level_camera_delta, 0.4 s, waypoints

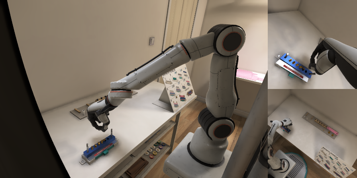R -139 521 644, 5 100 5, -80 1 60, 0, tips 24 59 155, 26 76 157, 9 62 99, -14 58 87, -30 57 79. Base. Camera 1406, 3 41 91, 100 -7 0

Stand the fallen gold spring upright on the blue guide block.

R526508477512506491508t500487500i499512500m499500506r500500506l500499505 B500500500
